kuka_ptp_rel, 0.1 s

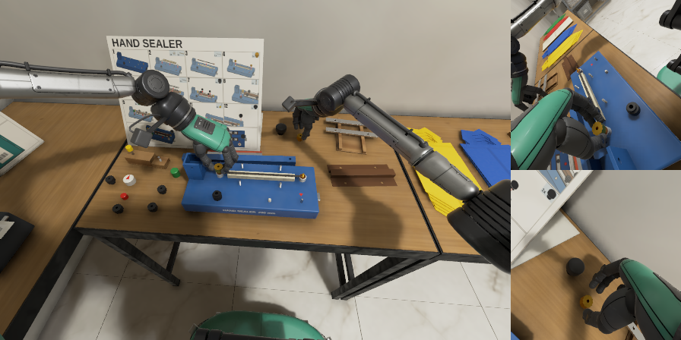R joints 64 23 -56 72 39 -61 25, 667 -91 40, 1 0 -100, 96 26 1, 33, tips 15 23 124, 24 71 125, 6 71 125, -10 40 66, -21 39 59. L joints -65 131 55 99 135 -45 -69, 478 129 79, 0 1 -100, 4 100 1, 15, tips 16 -31 124, 23 -62 125, 7 -61 125, -10 -41 57, -22 -41 52. Torso joints 213. Base. Head 4 43. Camera 152 8 494, 61 6 -79, 8 -100 -1

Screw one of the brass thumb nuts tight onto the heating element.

R: PTP_REL {A1 0.04, A2 -0.06, A3 -0.01, A4 -0.07, A5 -0.01, A6 -0.02, A7 -0.01}
R: GRIP(33.3)
L: PTP_REL {A1 -0.84, A2 3.83, A3 0.21, A4 -4.69, A5 1.83, A6 -7.32, A7 -9.71}
L: GRIP(1.0)
L: SET_thumb({thumb_x 0.1, thumb_y 4.7, thumb_z 1.9})
L: SET_index({index_x -0.1, index_y -1.3, index_z 0.1})
L: SET_middle({middle_x 0.2, middle_y -2.7, middle_z 1.2})
L: SET_ring({ring_x 1.4, ring_y 0.3, ring_z 0.0})
